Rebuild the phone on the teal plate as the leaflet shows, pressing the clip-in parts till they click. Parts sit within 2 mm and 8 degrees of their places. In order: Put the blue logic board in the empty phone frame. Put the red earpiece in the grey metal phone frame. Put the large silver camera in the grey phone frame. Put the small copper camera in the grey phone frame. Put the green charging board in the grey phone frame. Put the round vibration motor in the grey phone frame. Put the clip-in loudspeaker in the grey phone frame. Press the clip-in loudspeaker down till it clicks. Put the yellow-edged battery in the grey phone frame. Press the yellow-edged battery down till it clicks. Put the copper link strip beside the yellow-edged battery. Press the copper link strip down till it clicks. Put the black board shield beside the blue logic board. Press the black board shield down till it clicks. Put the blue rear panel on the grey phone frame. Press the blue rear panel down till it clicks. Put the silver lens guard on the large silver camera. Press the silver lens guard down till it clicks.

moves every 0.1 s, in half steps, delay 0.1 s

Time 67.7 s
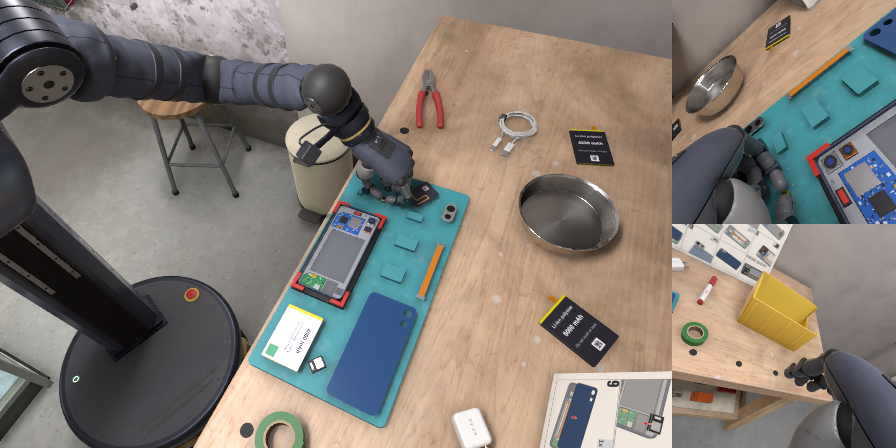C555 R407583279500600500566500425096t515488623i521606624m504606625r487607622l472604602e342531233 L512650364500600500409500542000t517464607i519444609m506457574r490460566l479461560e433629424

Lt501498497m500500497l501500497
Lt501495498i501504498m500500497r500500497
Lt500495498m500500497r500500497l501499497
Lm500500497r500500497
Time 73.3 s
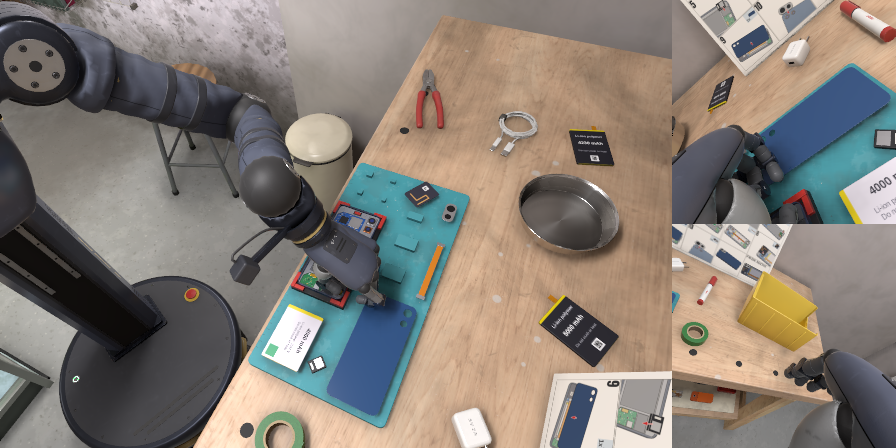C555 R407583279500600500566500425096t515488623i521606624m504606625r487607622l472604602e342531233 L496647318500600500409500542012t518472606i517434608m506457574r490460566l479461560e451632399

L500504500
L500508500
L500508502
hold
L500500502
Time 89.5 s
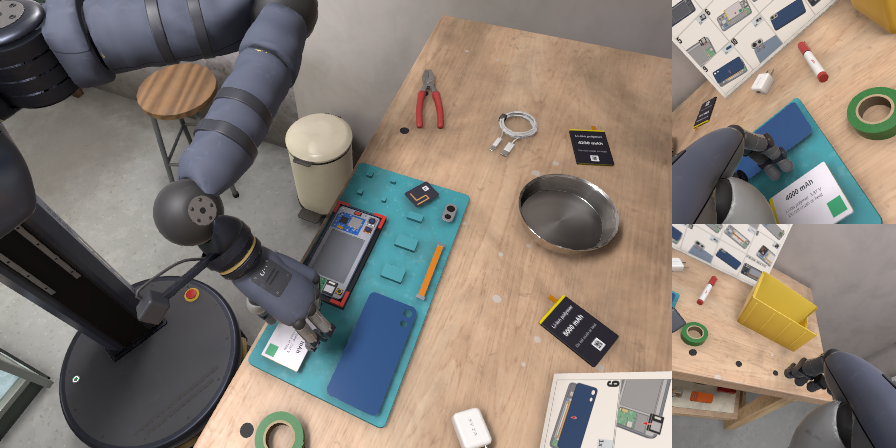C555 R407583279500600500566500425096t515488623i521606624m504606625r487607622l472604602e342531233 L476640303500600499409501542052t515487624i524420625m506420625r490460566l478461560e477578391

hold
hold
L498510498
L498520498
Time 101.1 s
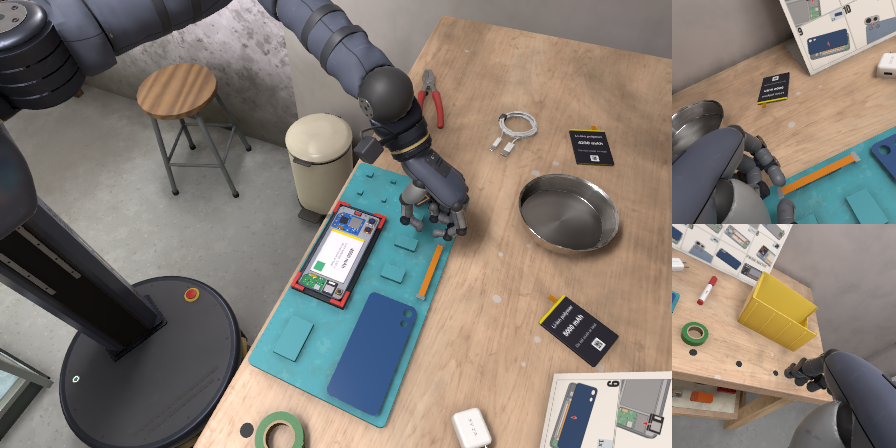C555 R407583279500600500566500425096t515488623i521606624m504606625r487607622l472604602e341531234 L529641340487595473410500543006t517468606i518438607m506457573r490459565l479461559e462578422

L523512501493502504500
L515512501492500502500
L509512502494498501500
L504512501496500501500
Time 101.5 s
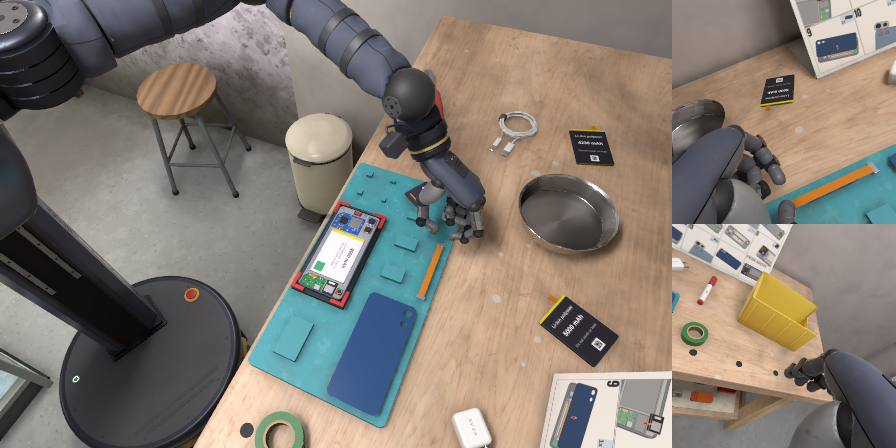C555 R407583279500600500566500425096t515488623i521606624m504606625r487607622l472604602e341531234 L533643340484593467410500543007t517469607i518437608m506457574r490459566l479461560e463578420

L502510500498500500500
L500508500
hold
L498502500
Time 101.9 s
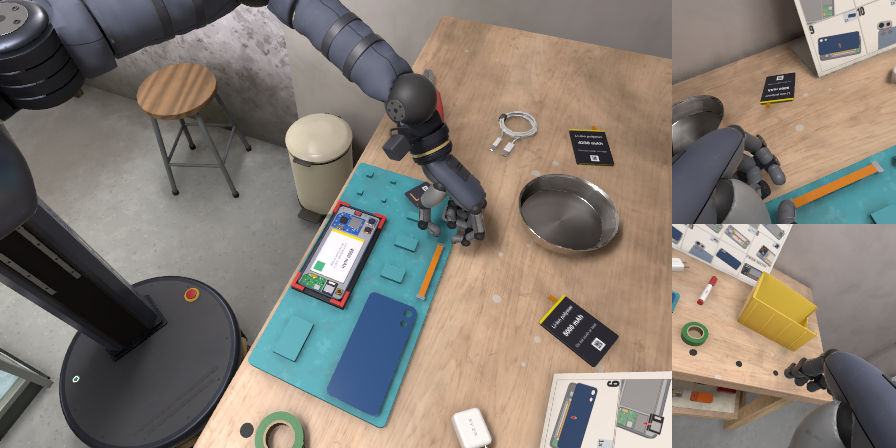C555 R407583279500600500566500425096t515488623i521606624m504606625r487607622l472604602e341531234 L534645340484593466410500543007t517469607i518437608m506457574r490459566l479461560e464578420

hold
hold
L500510500
L498522498
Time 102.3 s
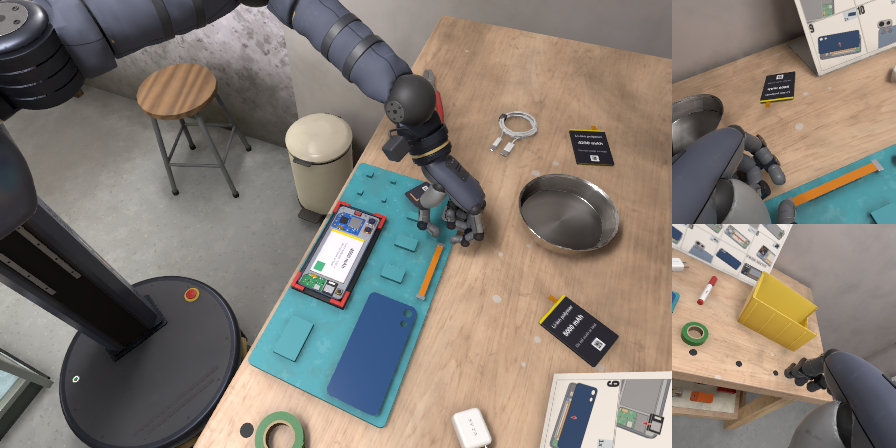C555 R407583279500600500566500425096t515488623i521606624m504606625r487607622l472604602e341531234 L534646341484593466410500543007t517469607i518437608m506457574r490459566l479461560e464579420

L498522498
L500516500500498500500
L500510500e503496497
L500506500e503496497
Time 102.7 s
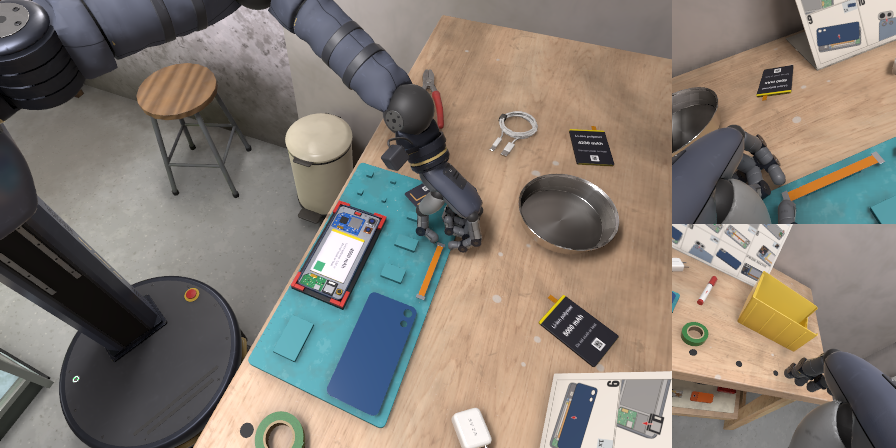C555 R407583279500600500566500425096t515488623i521606624m504606625r487607622l472604602e342531233 L534650340484593466410500543007t517469607i518437608m506457574r490459566l479461560e464579419

L500504500e502498500
Le500500500
hold
Lt500496500i500505500
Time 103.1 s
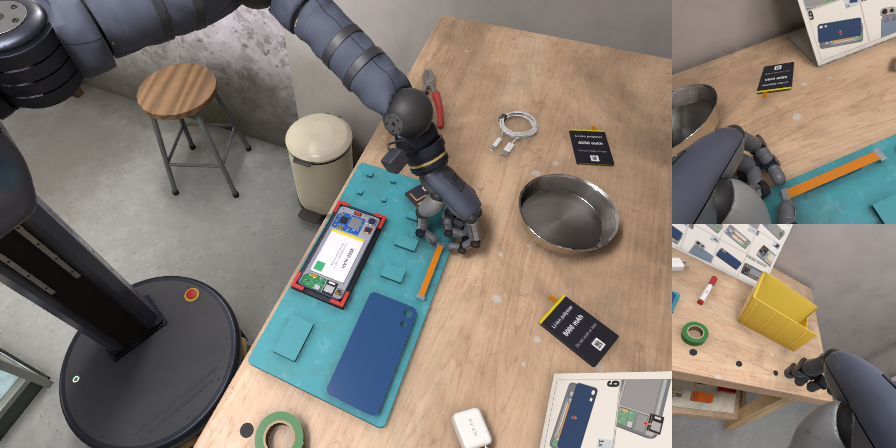C555 R407583279500600500566500425096t515488623i521606624m504606625r487607622l472604602e342531233 L534651340484593466409500542007t517469607i518437608m506457574r490459566l479461560e465578418

Lt500495500
Li501506500
Li501506500
Lt500502499i500502499
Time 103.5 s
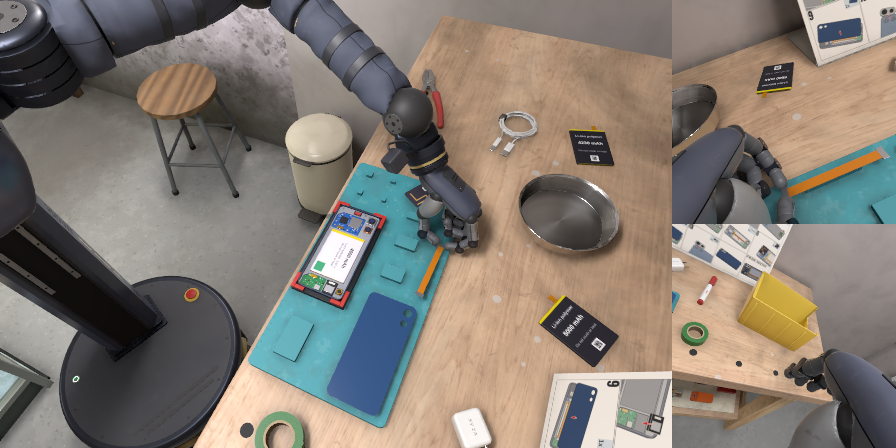C555 R407583279500600500566500425096t515488623i521606624m504606625r487607622l472604602e342531233 L534651340484593466409500543001t517465607i519442609m506457574r490459566l479461560e465578418

Lt500499497i500503497m500500498r500500497l500500498
Lm500500497
Lt501496498i501503498m500500497r500500497l501500497
Lm500500497r500500497
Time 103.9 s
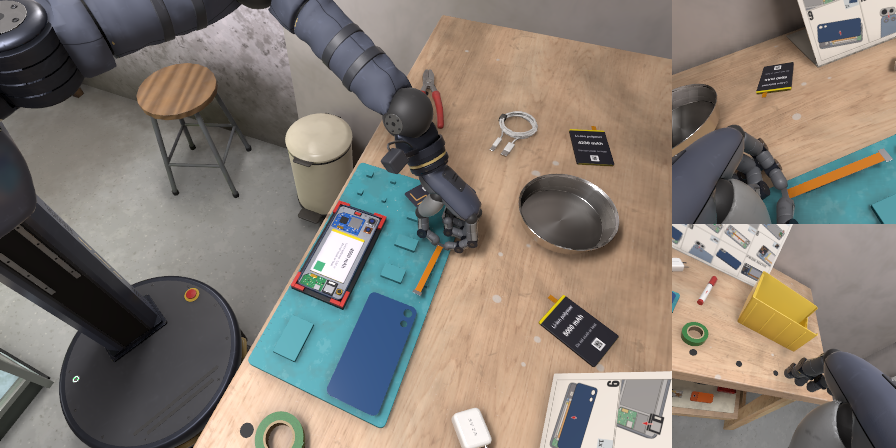C555 R407583279500600500566500425096t515488623i521606624m504606625r487607622l472604602e342531233 L534651340484593466409500543001t518466606i518443608m506456571r490459564l479461558e465578418

Lm500500497l501500497
Lt500497499m500500497r500500497
L500498500
L500492500m500499498r499499498l500499499
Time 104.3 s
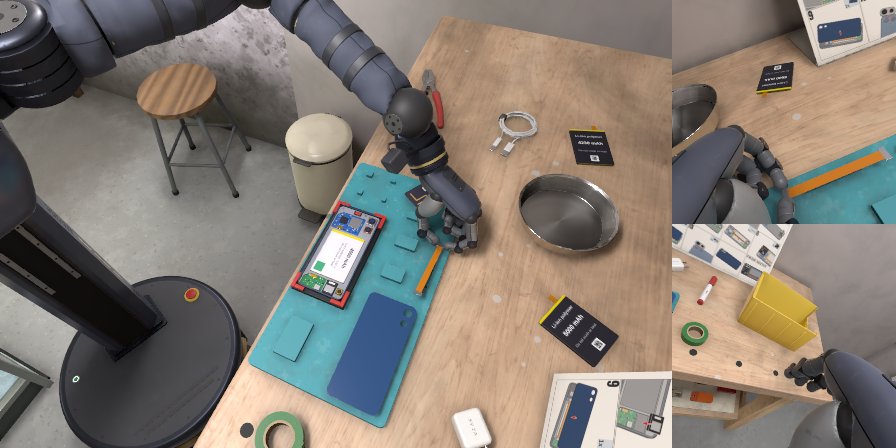C555 R407583279500600500566500425096t515488623i521606624m504606625r487607622l472604602e342531233 L534651340484593466409500543001t518466606i519443608m506456568r490460560l479461555e465578418

L498482500
L490474502500498500500
L478470505502498498500
L453474510503498497500
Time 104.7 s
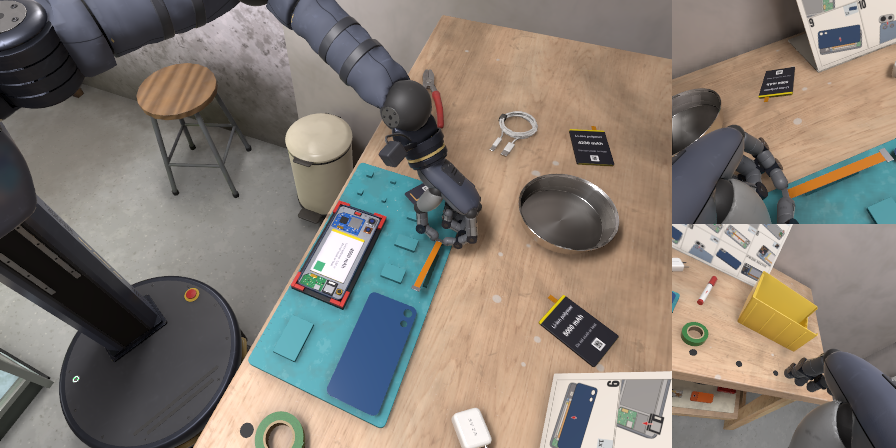C555 R408583279500600500566500425096t515488623i521606624m504606625r487607622l472604602e342531233 L531646341485593466409500542002t518466606i519443608m506455567r490459559l479460554e462578421

L428482515504498499500
L410490521504498499500e448498552
Re500502500 L404496520504498499500e444504553
L404498520504498499500
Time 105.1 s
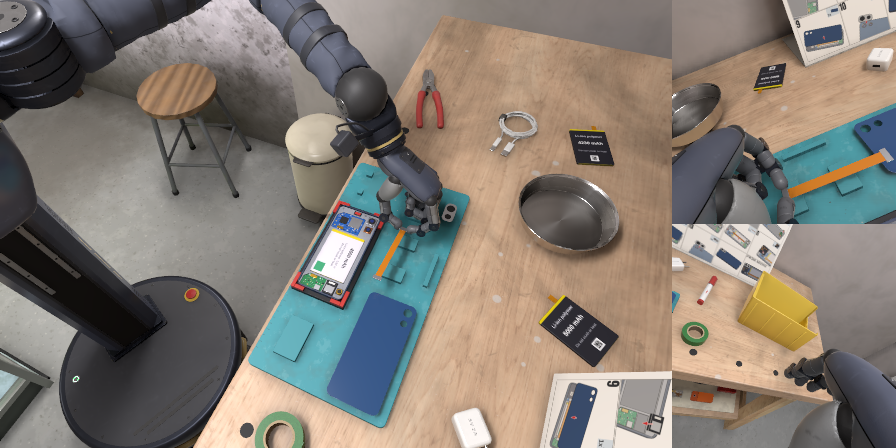C555 R407583279500600500566500425096t515488623i521606624m504606625r487607622l472604602e342531233 L513643345487594469408501540002t518466606i519443608m506455567r490459559l479460554e452577433

L408500520504498499500
L422506517504500499500
L439508513504500499500
L461514508
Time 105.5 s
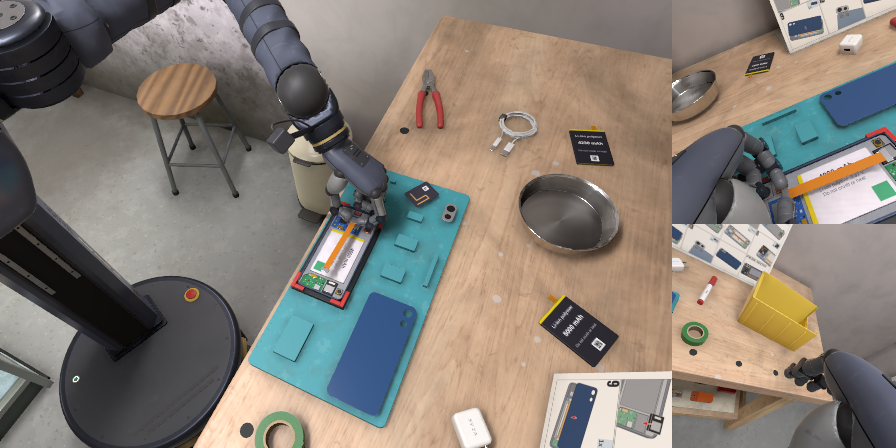C555 R407583279500600500566500425096t515488623i521606624m504606625r487607622l472604602e342531233 L496644349489595472408501539002t518466606i519443608m506455567r490459559l479460554e442577441

L478518503502498502500
L492516500
L498512498
L500506500
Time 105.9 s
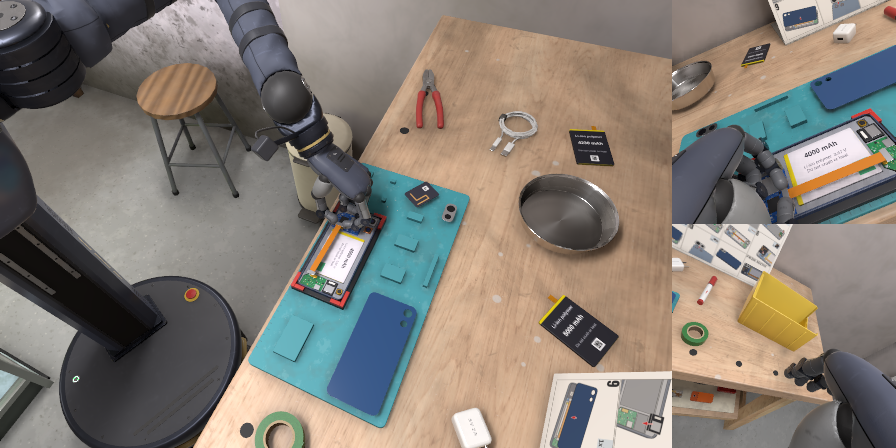C555 R407583279500600500566500425096t515488623i521606624m504606625r487607622l472604602e342531233 L493647350489596473407500538002t518466606i519443608m506455567r490459559l479460554e441577441

hold
hold
L500500502
hold
L502500502
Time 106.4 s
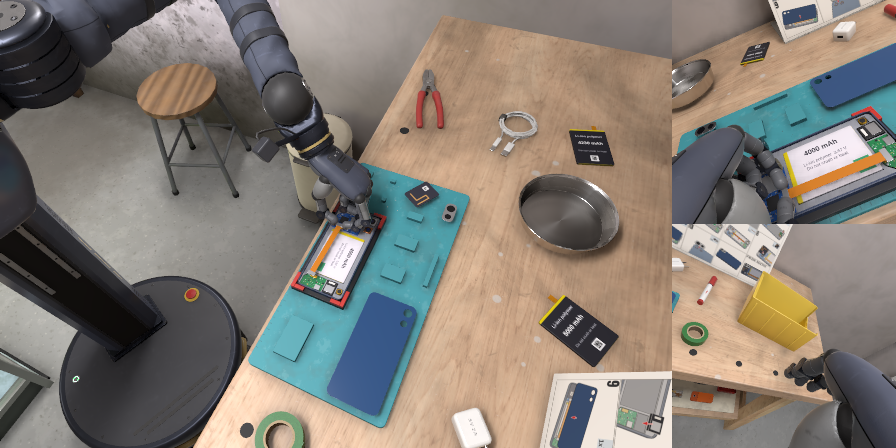C555 R407583279500600500566500425096t515488623i521606624m504606625r487607622l472604602e342531233 L493648350489596473407500538002t518466606i519443608m506455567r490459559l479460554e441577441

hold
L500500500
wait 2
Lt501498499i500502499
Lt500500499i500501500
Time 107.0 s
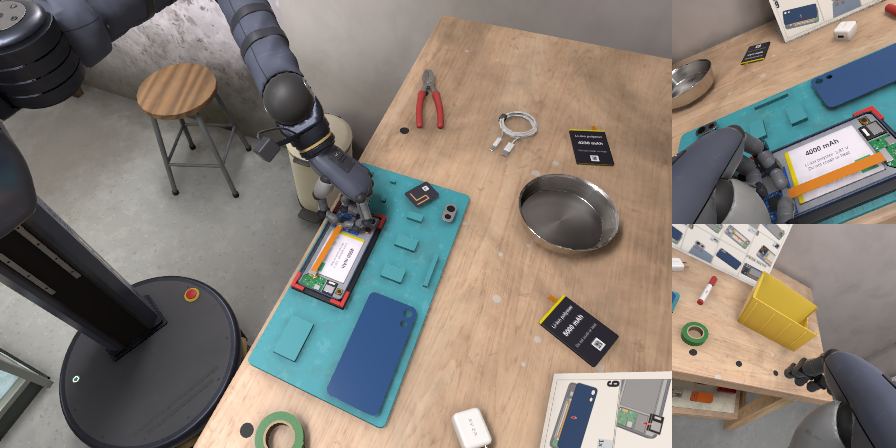C555 R407583279500600500566500425096t515488623i521606624m504606625r487607622l472604602e342531233 L494648350489596473407500538002t518466606i519443608m506455567r490459559l479460554e441577441

Lt500502500i500498500
Lt500503500
Li500497500
Lt500499500m500501504r500500502l500500502
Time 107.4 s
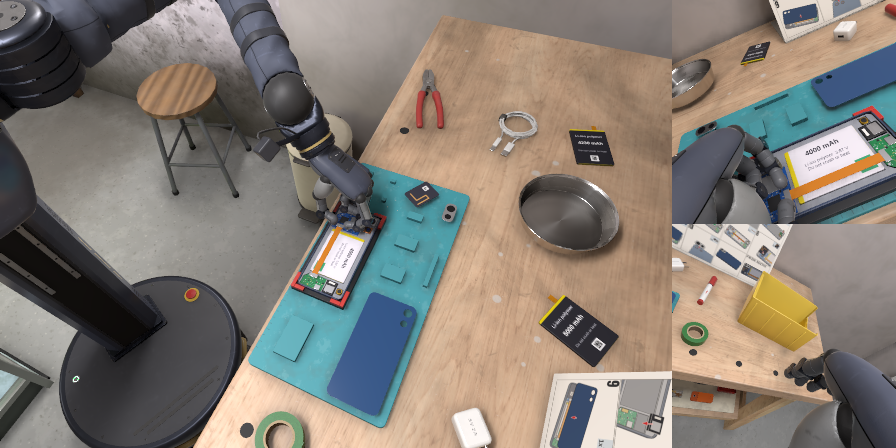C555 R407583279500600500566500425096t515488623i521606624m504606625r487607622l472604602e342531233 L494648350489596473407500538006t518469606i519441608m506455567r490459559l479460554e441577441

Lm500501505r500499503l500502503
Li499499500m500500505r500500504
Lm500500504r500500502l501501503
Lr500500502
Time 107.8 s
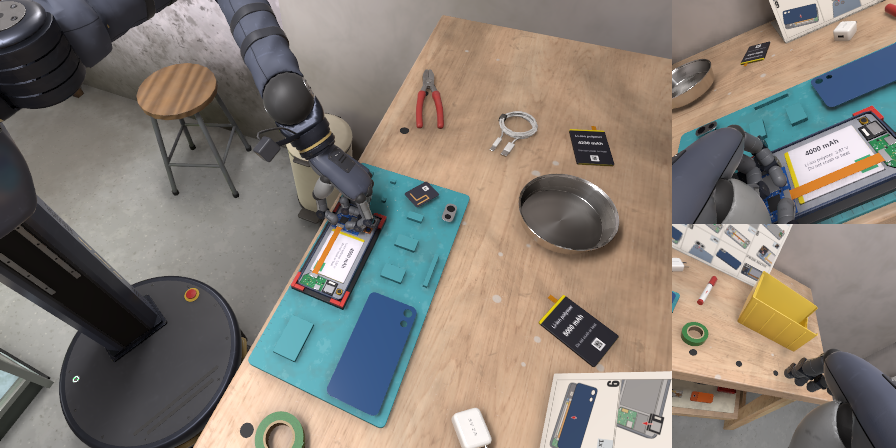C555 R407583279500600500566500425096t515488623i521606624m504606625r487607622l472604602e342531233 L494648350489596473407500538004t518467606i518439608m506456573r490459563l479462558e441577441

Lr500500502
L500498500l500499501
L500494500r500501501
L492492491509500496500r500501501
L479494478523500491500
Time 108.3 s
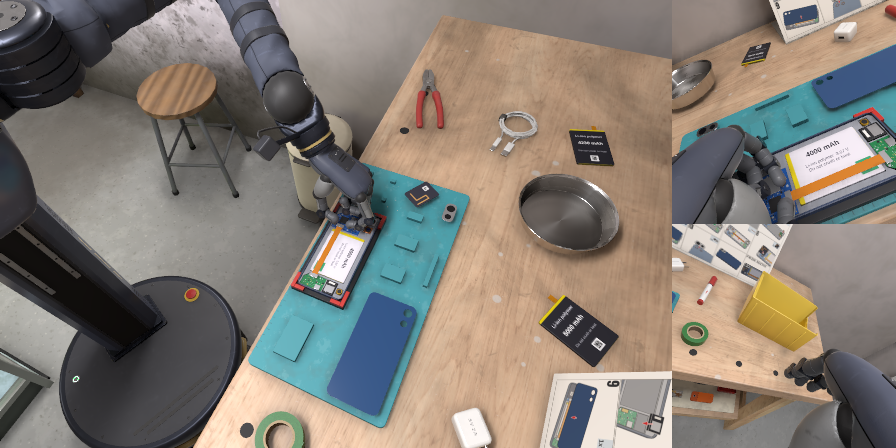C555 R407583279500600500566500425096t515488623i521606624m504606625r487607622l472604602e342531233 L493647349490596475407500538004t518467606i518439608m506457574r490459565l479461559e442577440

L470496465532500487500
L464496457536500486500
L467498460528500488500
L479502476513500493500
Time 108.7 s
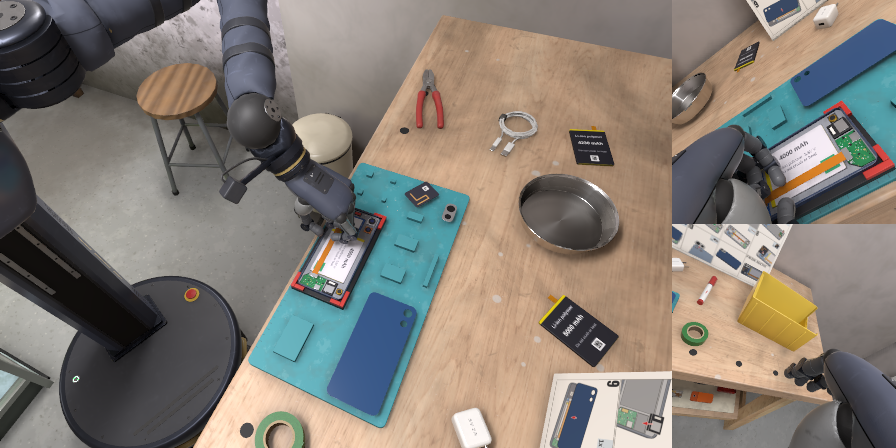C555 R407583279500600500566500425096t515488623i521606624m504606625r487607622l472604602e342531233 L486646342500600498407500538004t518467606i518439608m506457574r490460566l479461559e454577431

L490508490
L496512499
L498514500
L500516500
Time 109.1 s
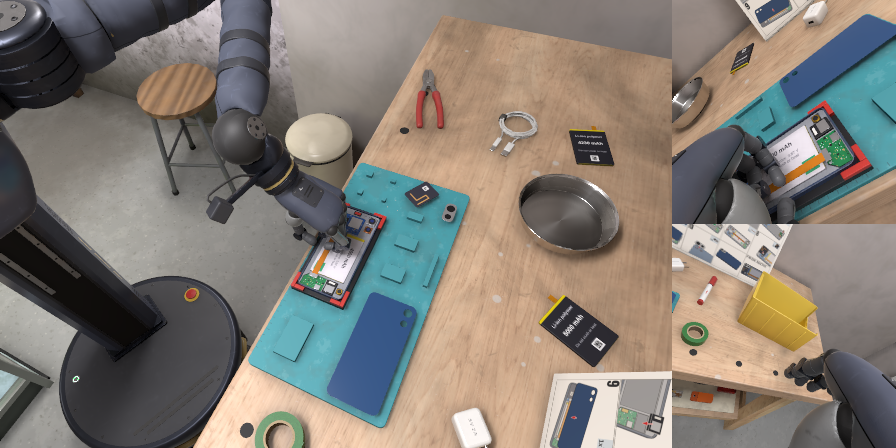C555 R407583279500600500566500425096t515488623i521606624m504606625r487607622l472604602e342531233 L485648341501600499407501538004t518467606i518440607m506457574r490460566l479461559e456577429

L498518500
L498522500
L496522501503500503500
Li499498504
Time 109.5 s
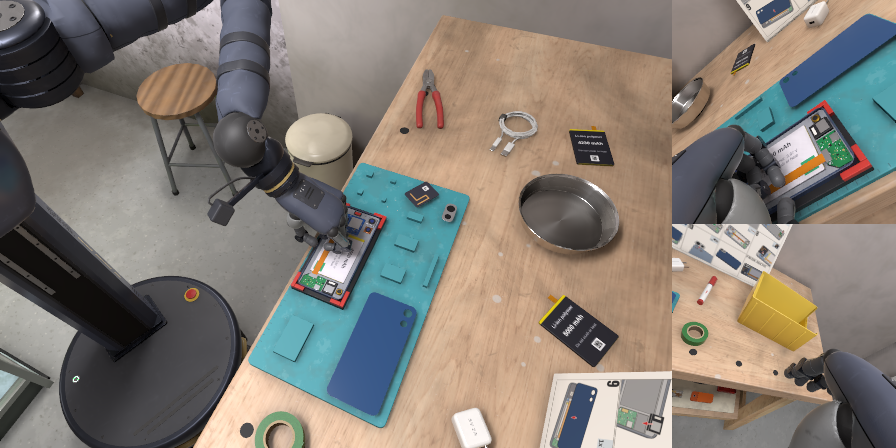C555 R407583279500600500566500425096t515488623i521606624m504606625r487607622l472604602e342531233 L486649341502600499407502537003t518467606i519441605m506457574r490460566l479461559e457577428

Li499497505
hold
Li499496506
L496512501
L496502501i499496506
